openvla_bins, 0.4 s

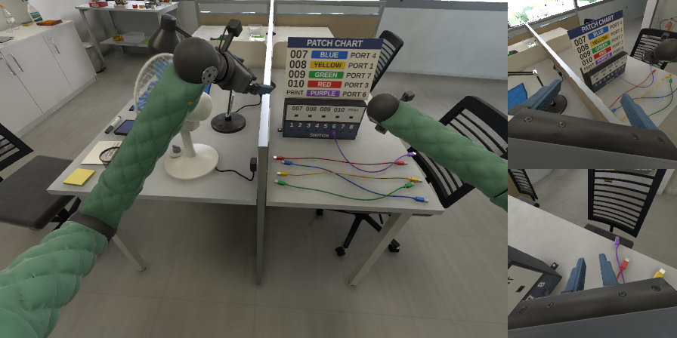R 509 -153 867, 59 14 79, 63 54 -56, 26. L -1 -252 629, 53 -21 82, 65 72 -24, 110. Base. Camera 626, 0 -72 -69

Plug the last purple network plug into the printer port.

186 158 149 129 168 164 60 128 128 128 128 128 128 255 128 128 128
